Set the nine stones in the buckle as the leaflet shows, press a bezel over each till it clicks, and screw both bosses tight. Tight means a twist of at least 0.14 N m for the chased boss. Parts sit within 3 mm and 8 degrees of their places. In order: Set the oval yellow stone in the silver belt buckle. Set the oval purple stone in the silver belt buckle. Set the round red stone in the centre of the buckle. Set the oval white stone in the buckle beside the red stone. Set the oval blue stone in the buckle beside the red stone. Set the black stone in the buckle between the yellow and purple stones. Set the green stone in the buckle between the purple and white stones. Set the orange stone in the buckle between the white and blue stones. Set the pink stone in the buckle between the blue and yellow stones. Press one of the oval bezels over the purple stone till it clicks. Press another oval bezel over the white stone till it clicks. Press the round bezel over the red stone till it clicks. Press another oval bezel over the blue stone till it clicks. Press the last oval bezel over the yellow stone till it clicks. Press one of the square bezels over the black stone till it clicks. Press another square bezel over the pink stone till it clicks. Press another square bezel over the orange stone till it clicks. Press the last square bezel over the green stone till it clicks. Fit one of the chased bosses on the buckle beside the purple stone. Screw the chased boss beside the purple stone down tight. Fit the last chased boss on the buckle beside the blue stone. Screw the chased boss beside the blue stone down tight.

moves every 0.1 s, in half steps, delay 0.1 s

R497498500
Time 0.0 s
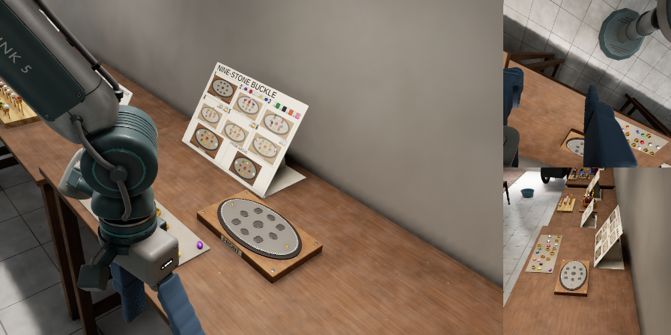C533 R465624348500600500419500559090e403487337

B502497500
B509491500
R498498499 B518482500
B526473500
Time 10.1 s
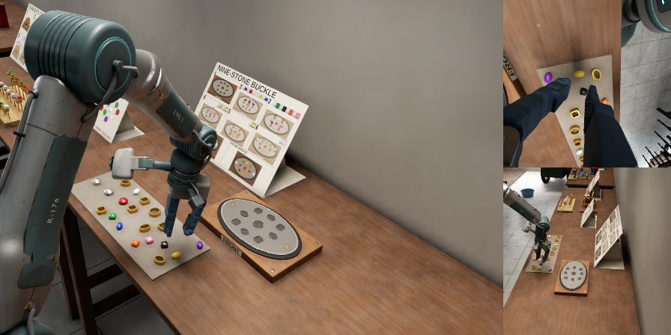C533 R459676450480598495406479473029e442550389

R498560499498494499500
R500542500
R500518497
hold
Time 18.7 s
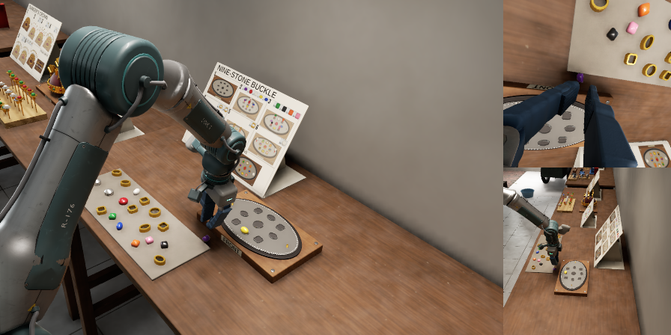C533 R482678469487598516437480575015e452557394

hold
hold
R491498489500512500513
R486504485500528500500
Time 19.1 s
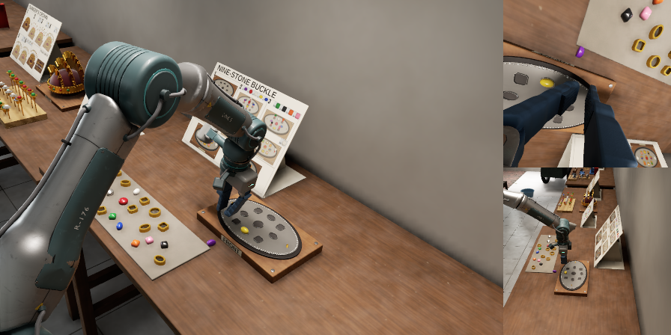C533 R489676475485598514429480567015e456562398

R483506483500550500500
R484508481498568499500
R487508481498580499500
R488508482500586497500
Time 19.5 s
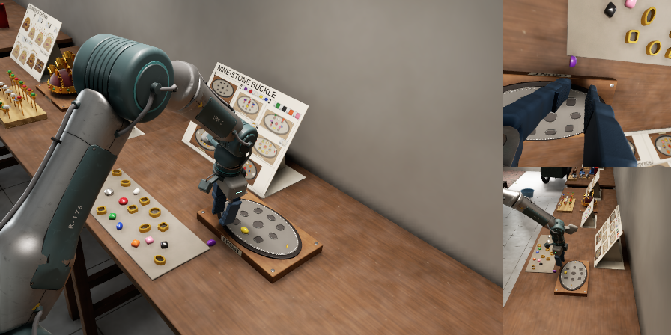C533 R486678472490598517455480587028e453558395

R491506481500588497500
R491508481498588499500
R492508480498588499500
R492510480498586499500
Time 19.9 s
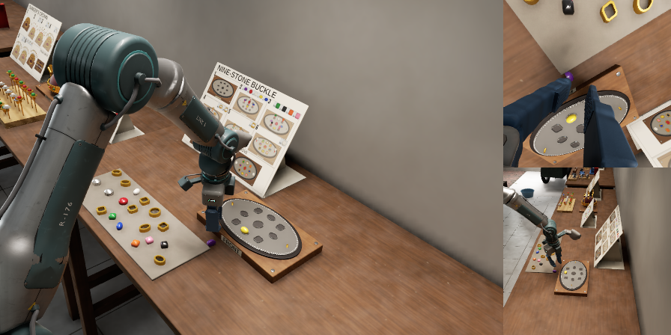C533 R484680469503598519515481597028e448555393

R492512480498582499500
R493512483498576499500
R496514485498560499500
R497514488498540499500
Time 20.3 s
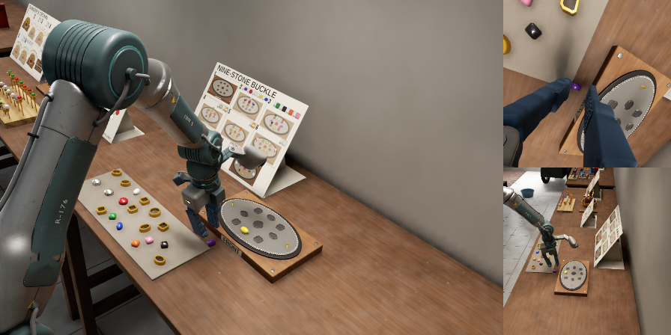C533 R483682466512598515562481576028e445554393

R497510493
R498502496500506500500
hold
hold
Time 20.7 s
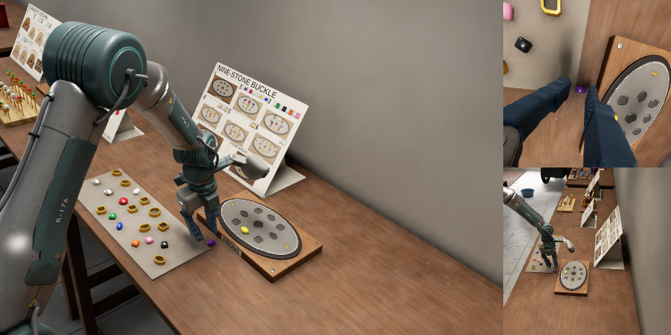C533 R482685464515598511579481559028e444555395

hold
R501498498
hold
R502498497
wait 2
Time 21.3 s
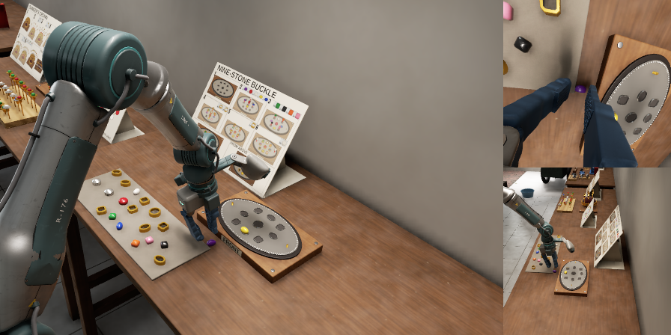C533 R482685464515598511579482559028e444555395

hold
R502512501500498500500
R505526503502496501500
R507532505
R505524503
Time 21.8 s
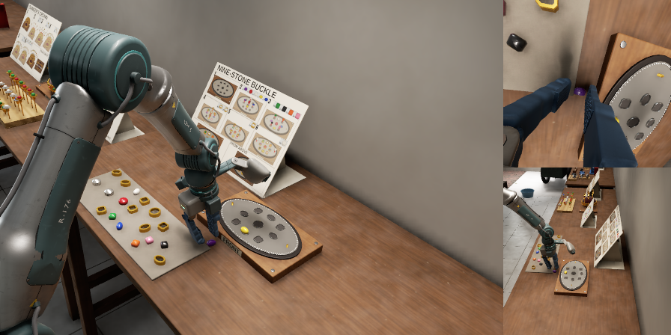C533 R483688464514598511578482560028e446557396

R500518500
R501512498
R501508498
hold
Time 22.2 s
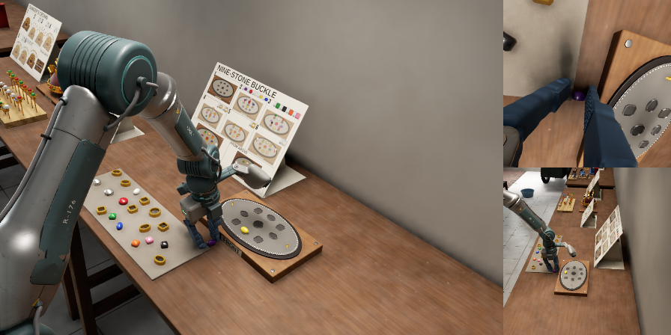C533 R484692465514598512578482560028e447559399

hold
R501504498500500500488
hold
R501502498501500498500
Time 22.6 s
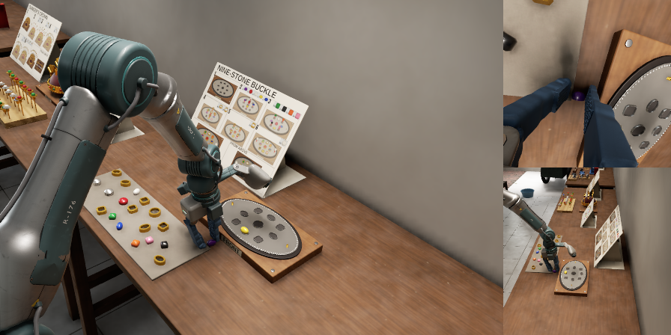C533 R484693465513598511578483560027e447559399

hold
R500500500
R500500500501500498495
hold
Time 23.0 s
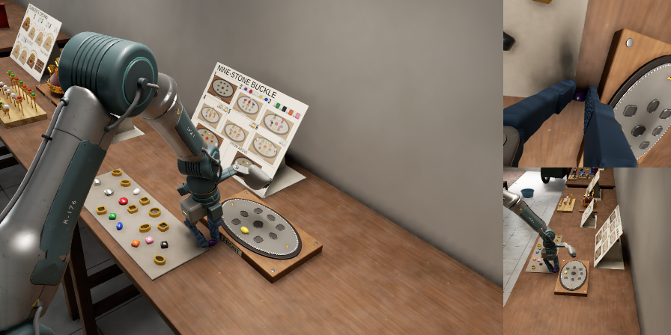C533 R484693465514598511578482560020e447560399

hold
R498492499
R497482498
R498468496
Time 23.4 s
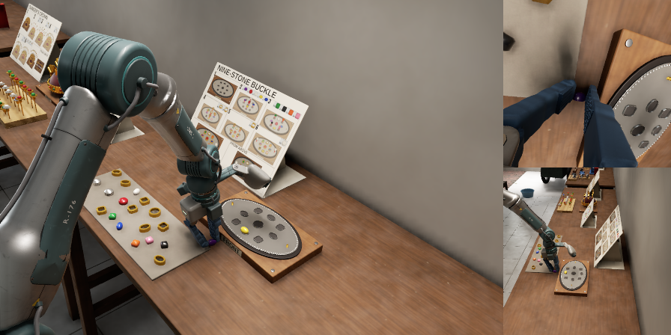C533 R484692465515598511578481560020e447559399

R496460495502498504500
R492462494511486513500
R487470493520476520500
R486480492526470526500
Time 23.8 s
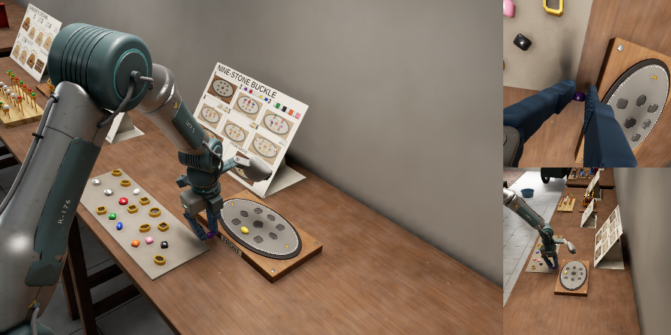C533 R482686465509598517575483564020e446555395

R484486491526468529500
R486492492527466531500
R483492493527466534500
R482494494525466537500
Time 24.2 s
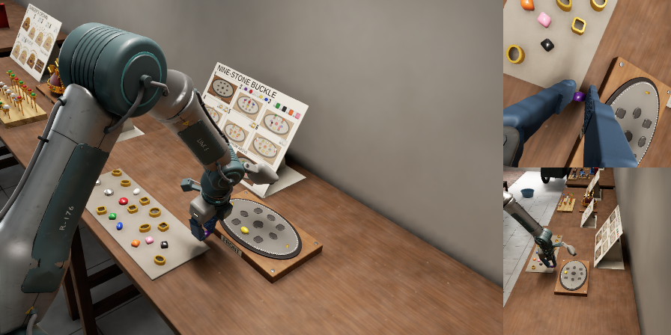C533 R479683463487594531563484576020e452553388

R482496494522464538500
R481498492521464540500
R481500492518466540500
R481502492514466539500
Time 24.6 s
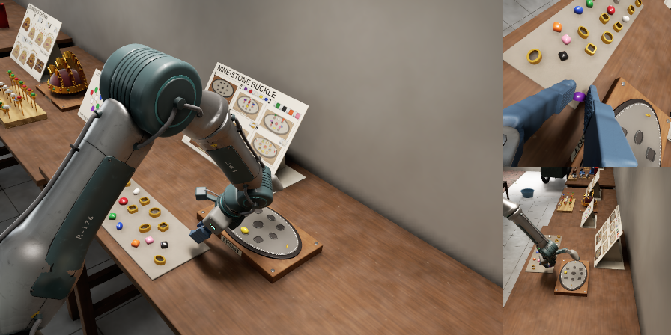C533 R476683462455581537546485587020e464560389

R481506492510468537500
R485508494507476532500
R489510495504484522500
R492506497502490511500
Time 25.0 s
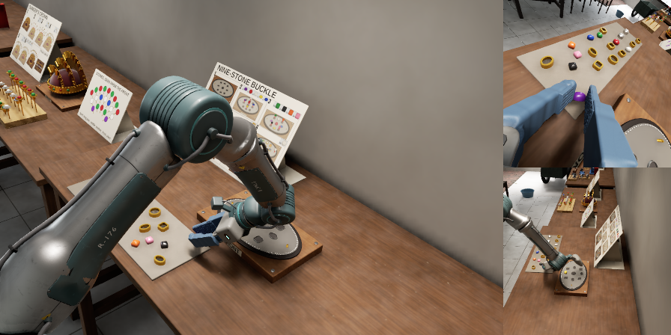C533 R472685461427562529529489595020e475573395

hold
R497498498
hold
hold
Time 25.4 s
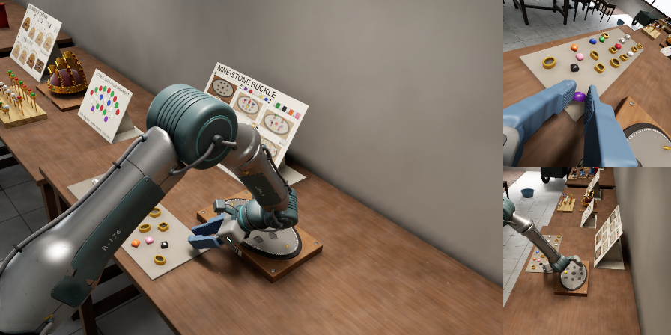C533 R472686460424559527526489596020e477577396

hold
hold
R496498499
hold
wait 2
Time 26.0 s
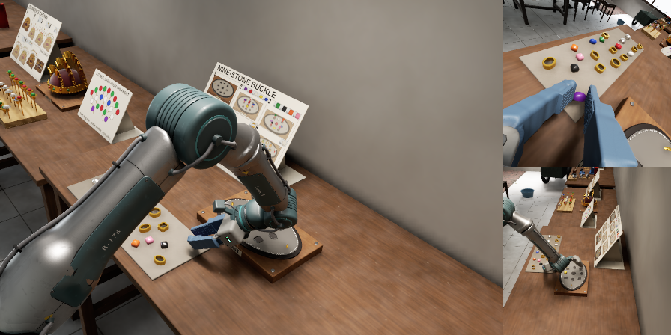C533 R472686460424560527526489596020e476577396

R500506497501500508500
R500514497504502515500
R500516497502502514500
R500510497
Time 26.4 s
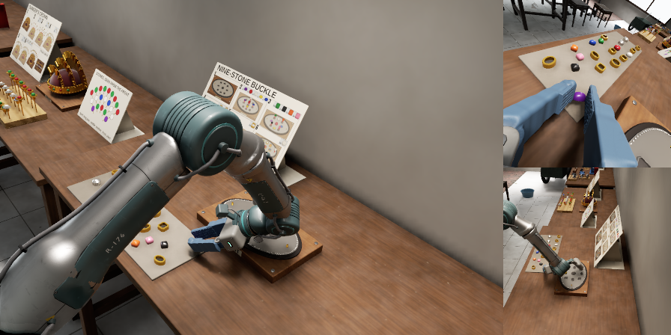C533 R472687460422555528527489596020e479580397

R498504499
R498502499501500498510
R498500499500500500509
hold
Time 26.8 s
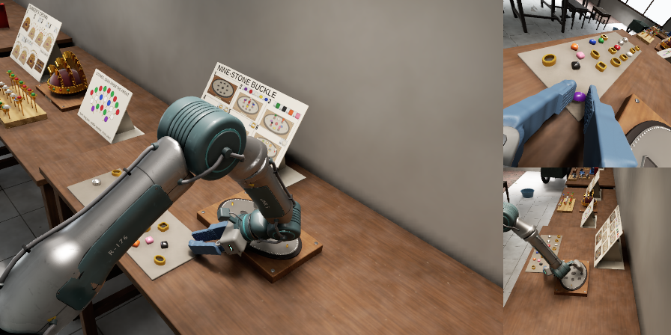C533 R472689460420553529528489596024e480582398

hold
hold
R497496500
R499494502
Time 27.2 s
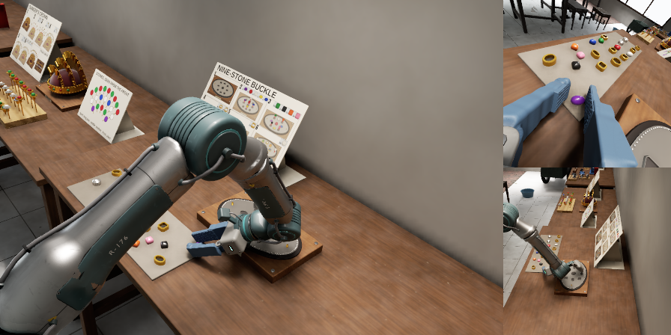C533 R472689460420553529528490596029e480582398

R499486502
R498476499
R498466499
R498464499
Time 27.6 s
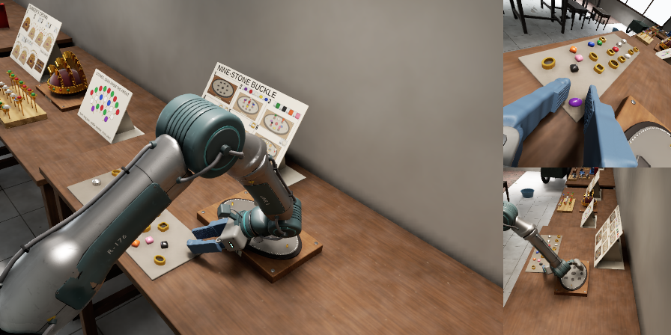C533 R472687460420553529528490596029e480581397

R498474499
hold
hold
hold
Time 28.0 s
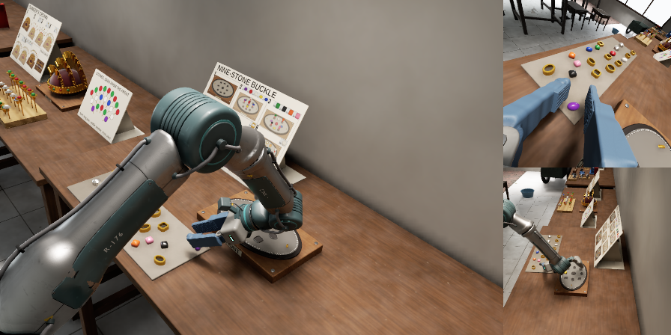C533 R472682460420553529528490596029e478578396

R498482499501500496500
R500468497499500487500
R502468497495502462500
R506484495492506435500
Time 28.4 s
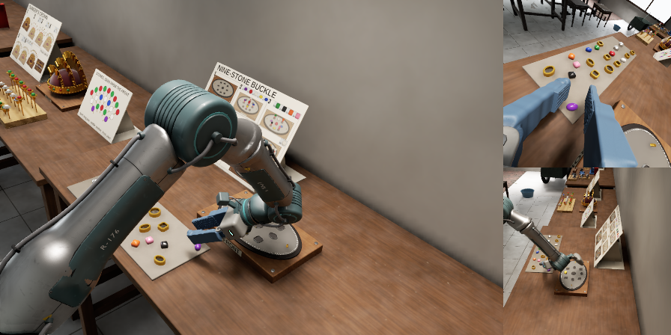C533 R472679460424558529527489596029e476574395

R510496493490508417500
R511508491487508412500
R513520492486506414500
R513530495487506422500
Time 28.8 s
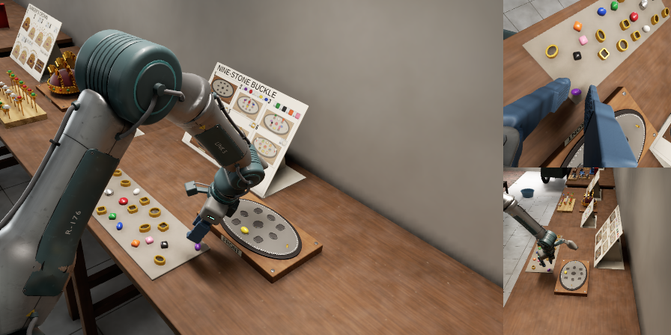C533 R474679459469592526524481595029e457555387

R510536497492504443500
R506536499496502468500
R502524497498500486500
hold
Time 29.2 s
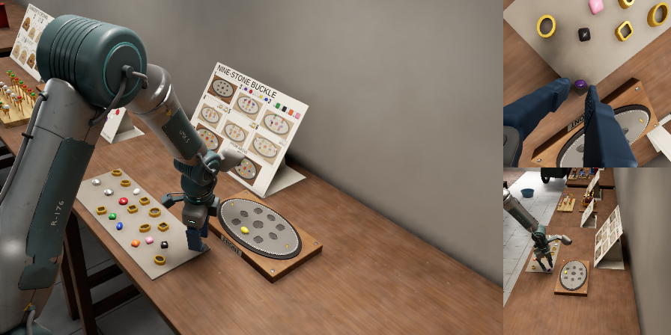C533 R476687459503598521519479596029e446551389

hold
hold
hold
R495508507498508499500
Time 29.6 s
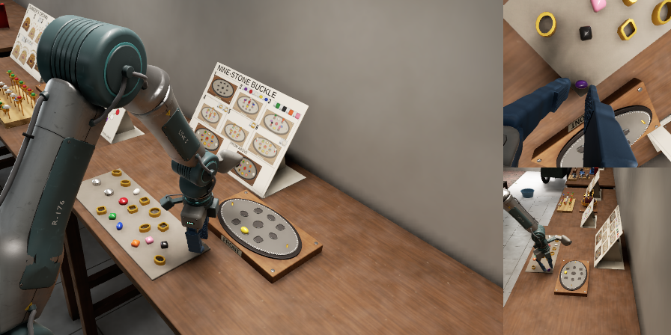C533 R476687458504598521519479596029e445552390

R493518513498514499500
R493526510
R499526502500504500500
R500516497
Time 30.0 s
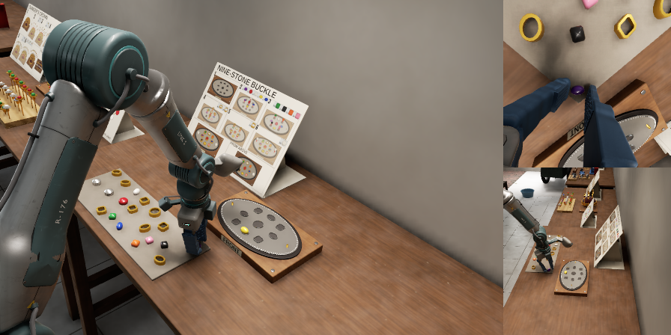C533 R475691460505598520525480595029e445554393

R500506497500502500487
hold
hold
hold
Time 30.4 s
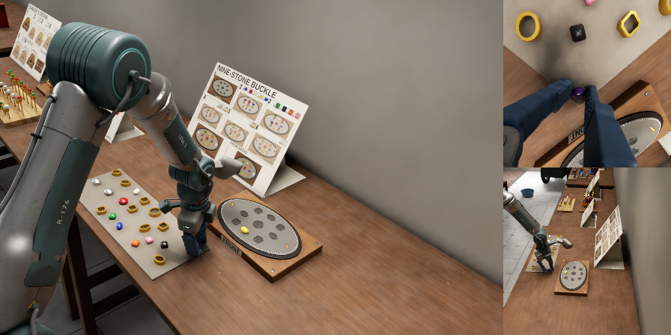C533 R475692460506598519526480595021e446555394

R498498499
R498484499
R502466501503498500494
R513444512503490500500
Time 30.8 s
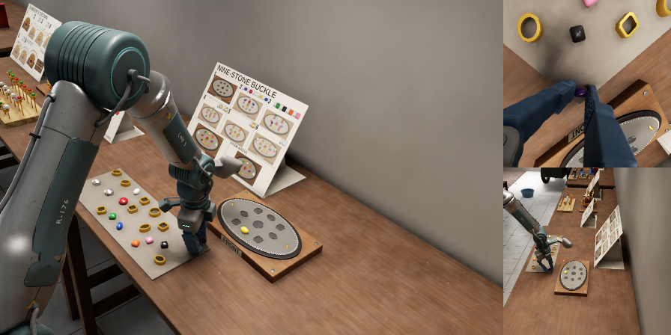C533 R475691460506598519526480594020e446554394

R529430525500478500500
R546436545499464502500
R561452563500454500500
R555474557502458501500
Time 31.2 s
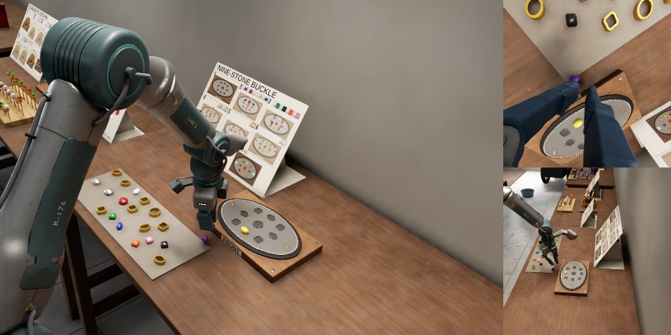C533 R482678468502598520507480598015e446552390

R529488528502478501500
hold
hold
hold
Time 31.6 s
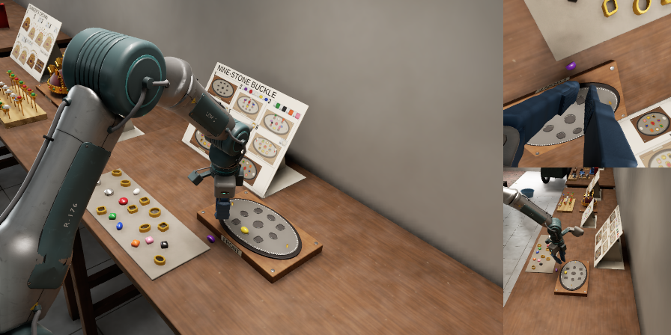C533 R488676473498598520493480598015e451556393

hold
hold
hold
hold
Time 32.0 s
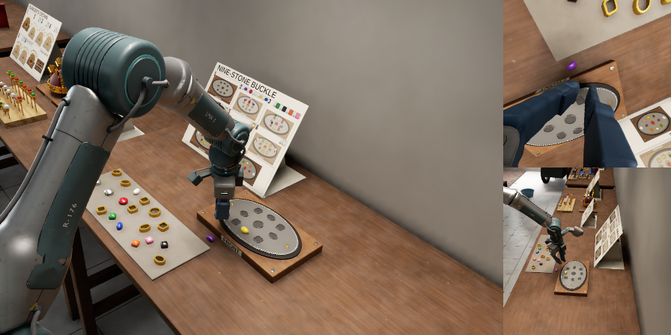C533 R488676473498598521493479598015e451556393

hold
hold
R491502491500488500513
R484508484502474501500
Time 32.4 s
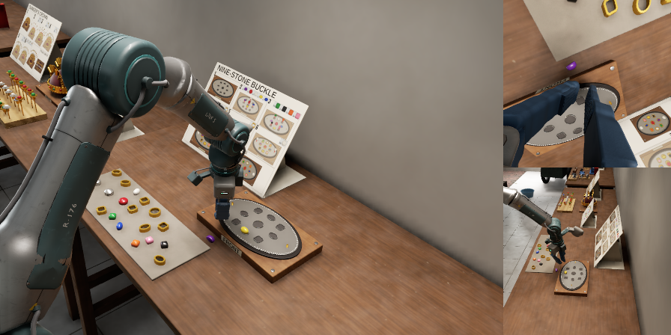C533 R488676473498598521493479598015e451556393

R481512479503454500500
R477516477504440501500
R477520477503432502500
R481524479502434504500
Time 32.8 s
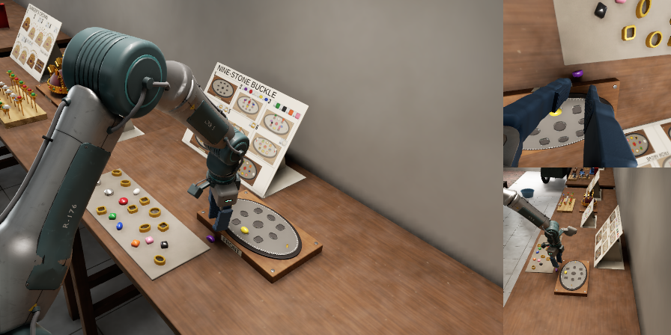C533 R484680469491597521459477588028e451556393

R486524485500448503500
R491522489502466501500
R495512494502484501500
hold
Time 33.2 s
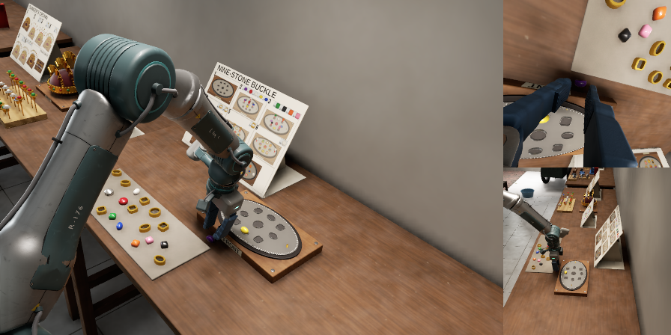C533 R481685467484597517432476570028e454559395

R500498497
hold
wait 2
R496510502498502499500
R495520504
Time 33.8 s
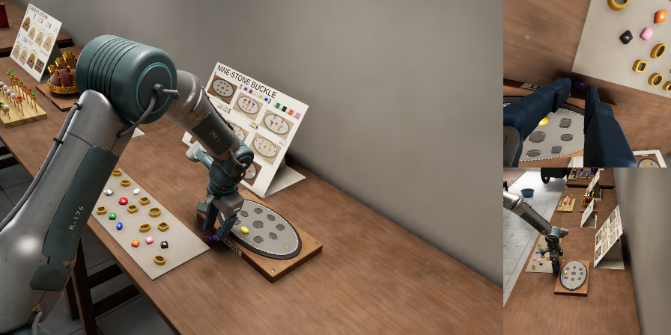C533 R481685466483597517432476570028e454559395

R494528505
R495528504500500497500
R494526501
R494518501
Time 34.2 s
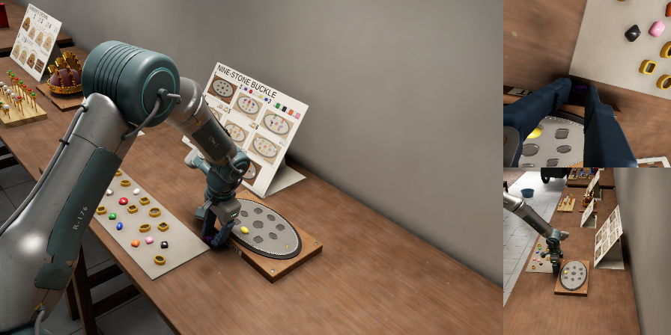C533 R480692468485597516432478570028e455562398

R497510500
hold
R498500499
R498500499500500500488
hold
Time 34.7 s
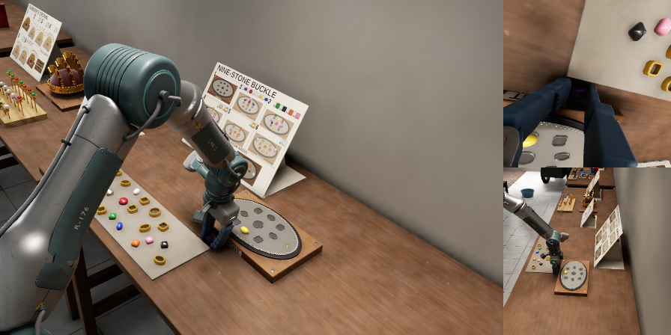C533 R480694468485598516432478570028e455563399

hold
hold
R498498499502500501500
hold
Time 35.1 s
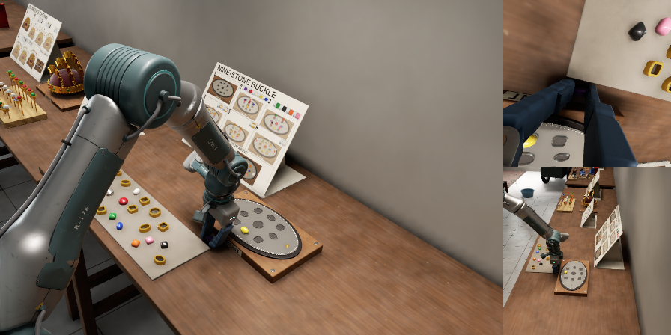C533 R480694468485598516432478570022e455563400

R498498499500500500493
hold
hold
R500488497
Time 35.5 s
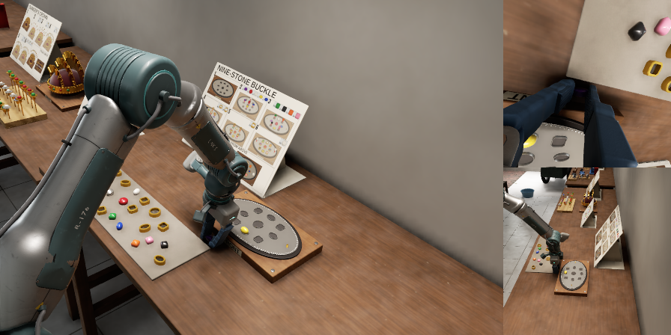C533 R479694468485598516433478570022e455563400

R500478497
R501464498
R498456499503498500500
R493458495507482493500
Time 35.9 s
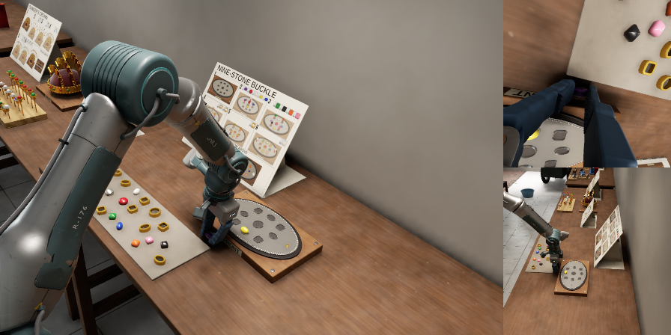C533 R479690468485598516432478570022e454562398

R487470488515466486500
R482482487521456481500
R483488486527452480500
R483492486529450484500
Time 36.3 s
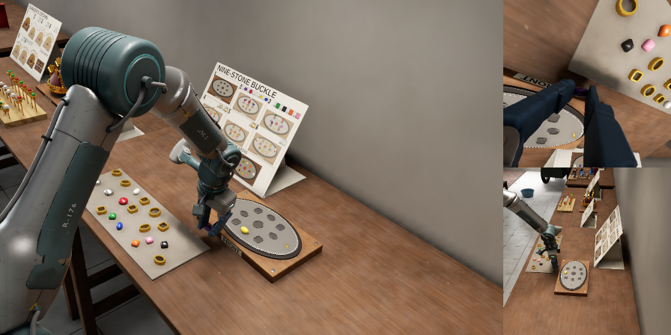C533 R477684467489597523418478552022e450555392

R484496484529450487500
R486498485528452488500
R486498485530454489500
R486498485531452495500
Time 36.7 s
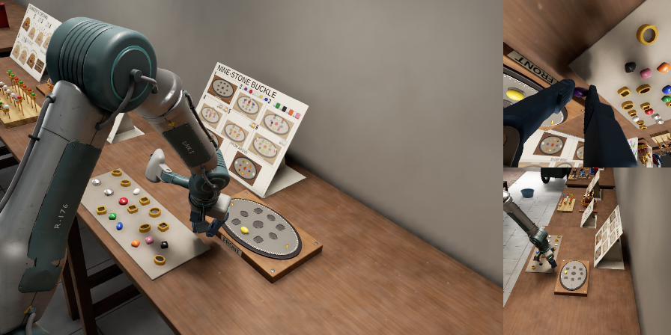C533 R474683464489591539403481516022e449551387

R484500484532450496500
R486502485534448500500
R486502485536448501500
R488504486534450504500
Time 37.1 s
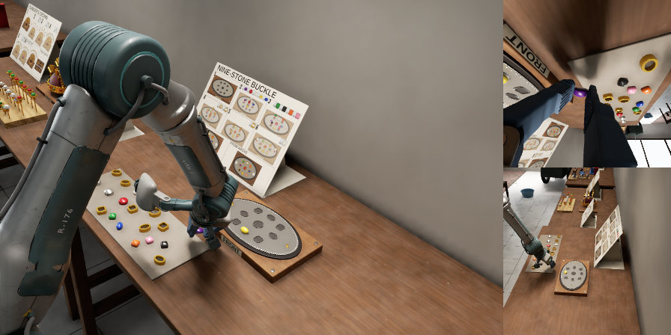C533 R471684461475581553404486477022e455552385

R488508486531452508500
R490510490524460507500
R493512493518472506500
R493508495509486504500
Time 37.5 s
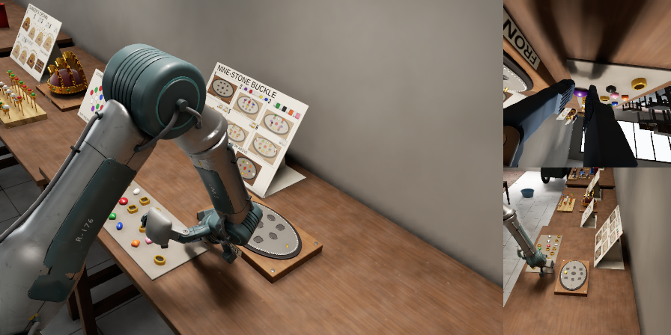C533 R469686459453567557418491444022e466560387

R496504495503494502500
hold
hold
R498500499
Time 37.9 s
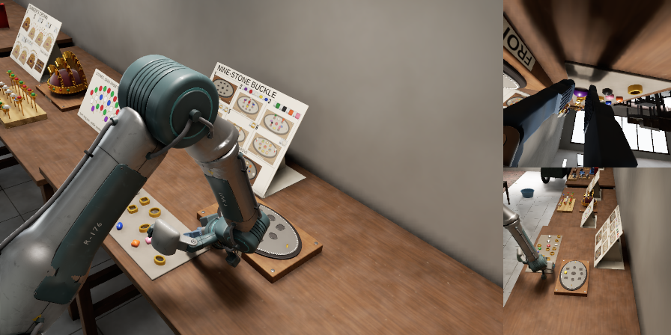C533 R468687458448564557422492438022e469563388

R500506500503500500500
R503512500
R501512498
R500508497
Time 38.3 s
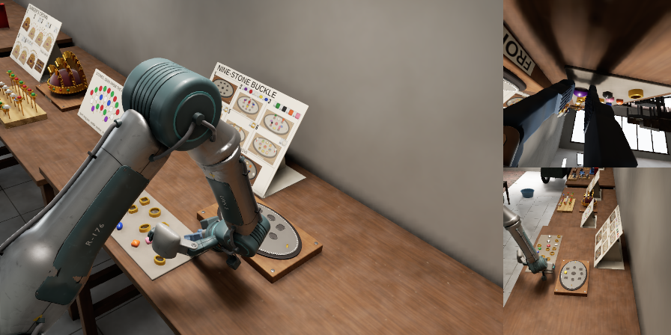C533 R469689458448563557422493437022e471564389

R498502499
R498500499500500500510
R498498499502500501507
hold
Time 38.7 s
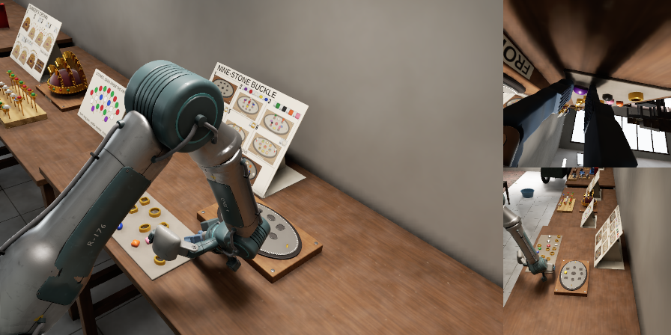C533 R469690458448563557422493437030e471565389

R498498499500500500500
hold
hold
R497494498
R497486498
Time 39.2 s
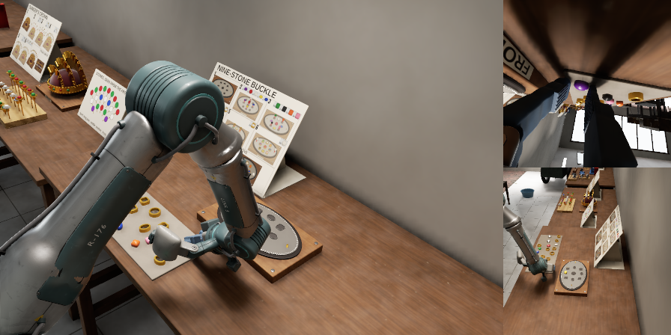C533 R469690458448563558422493437029e472565389

R497476498
R498466499
R498464499
R498476499
